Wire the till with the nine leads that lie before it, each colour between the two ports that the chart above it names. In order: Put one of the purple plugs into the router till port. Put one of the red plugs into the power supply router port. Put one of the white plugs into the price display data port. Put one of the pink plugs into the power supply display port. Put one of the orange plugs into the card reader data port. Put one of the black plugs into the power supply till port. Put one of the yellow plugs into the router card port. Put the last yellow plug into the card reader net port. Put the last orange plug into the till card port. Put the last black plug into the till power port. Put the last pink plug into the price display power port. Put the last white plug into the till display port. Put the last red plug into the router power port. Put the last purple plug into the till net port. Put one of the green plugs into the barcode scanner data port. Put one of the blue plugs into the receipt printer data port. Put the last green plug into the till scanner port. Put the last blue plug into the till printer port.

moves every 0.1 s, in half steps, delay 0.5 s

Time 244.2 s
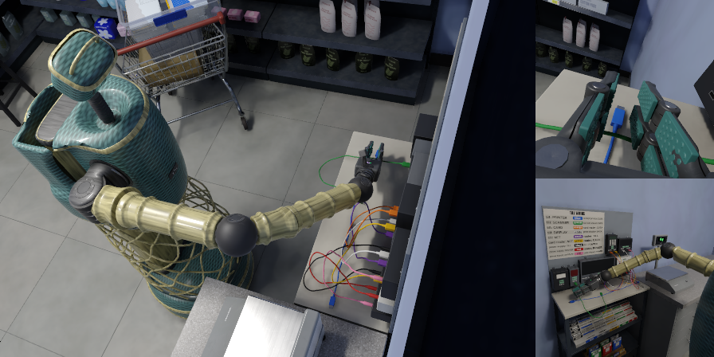C556 R543857507534532589594500465025e434786395

R506532508
R499526498
R499518498
R499512503
R499508503
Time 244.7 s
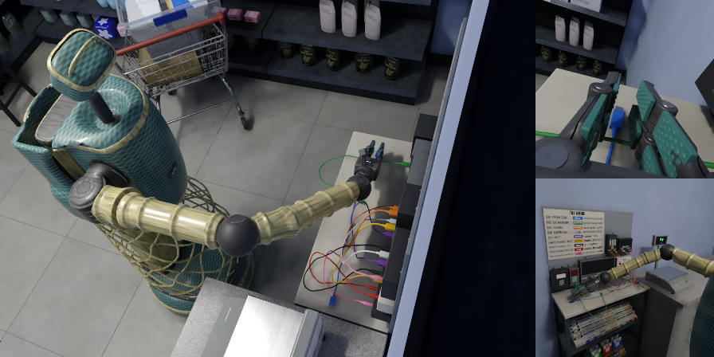C556 R545862511540532586591500458021e435792396

hold
R500504500500500500479
hold
hold
hold
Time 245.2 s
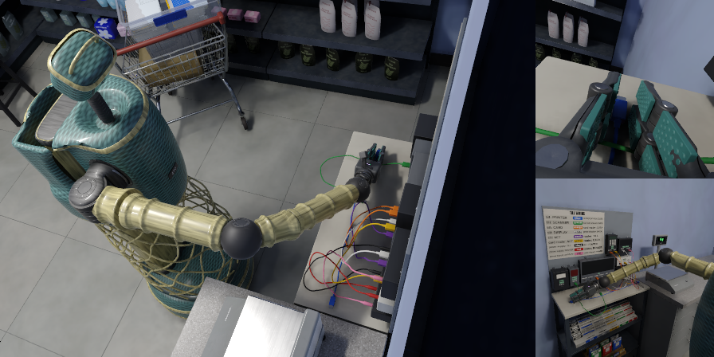C556 R546868511541532586590500457021e436796396

hold
hold
R502480495
R501454497500498500500
R489432518498502501500
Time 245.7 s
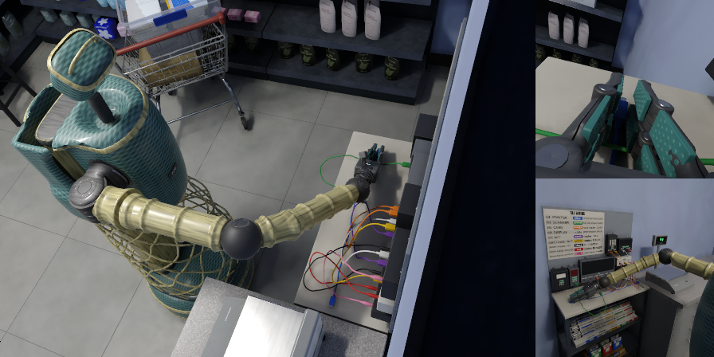C556 R545868511541531586590500457015e436796396

R473428547496508502500
R463432568496512502500
R457440574495514502500
R456442577495516502500
R457444579495518502500
R457448579495518504500
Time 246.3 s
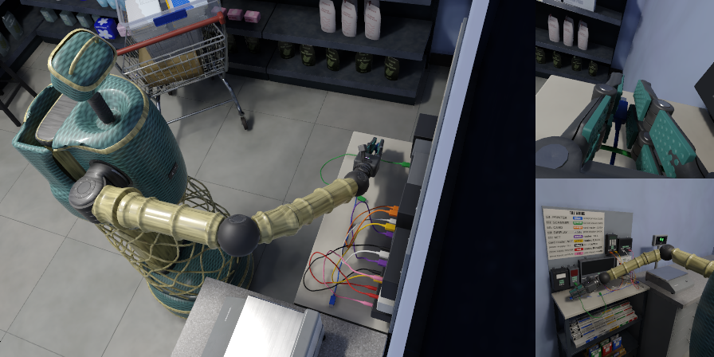C556 R543855515543533584589500455015e434786396

R455450580495518504500e507490525
R454452582495520504500e512494536
R454452582495522502500e514492546
R453454581495524502500e516486559
R453456581495526504500e515478572
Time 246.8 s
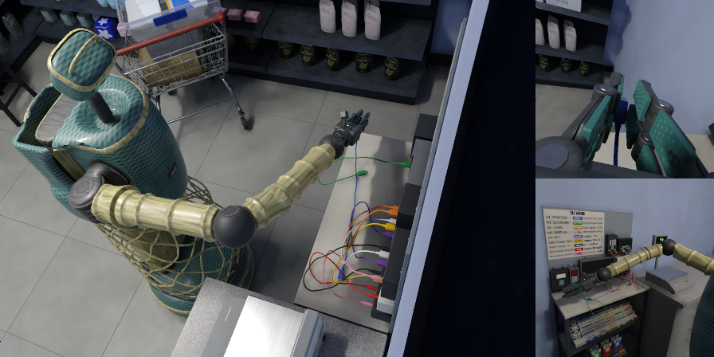C556 R531840536554538575581500441015e434779399

R454456582496528506500e513466586
R454456582498530505500
R455458580497534503500
R459466569496536502500
R468476554498538501500
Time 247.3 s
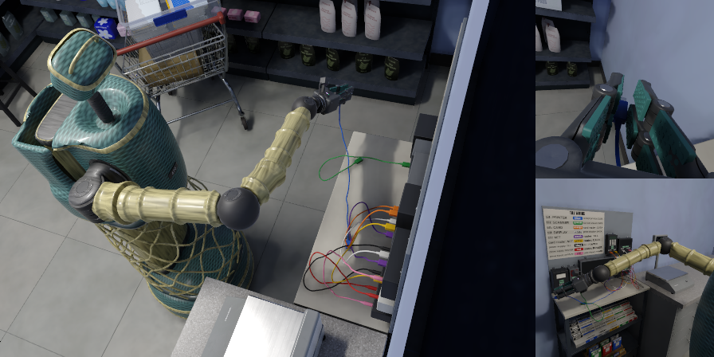C556 R518827558567544560567499425015e438775413

R479486536500538500500
R494500507499538498500
R508514483500538496500
R522528457502536495500
R535540436501536493500
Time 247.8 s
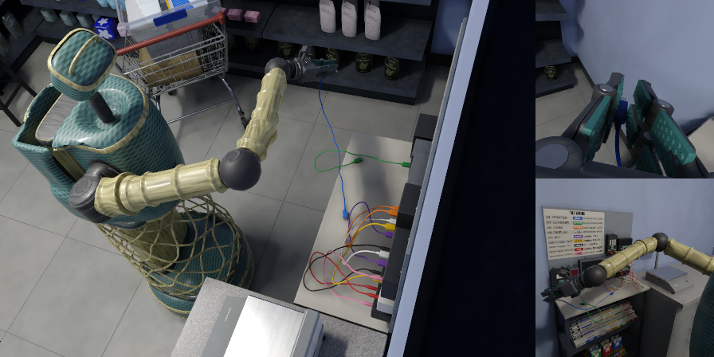C556 R507817577581547535540500408015e440766440

R543546421499532494500
R546550418499528494500
R547550415499526492500e506520484
R548550417499524494500e506522484
R547548419499520494500e506524480
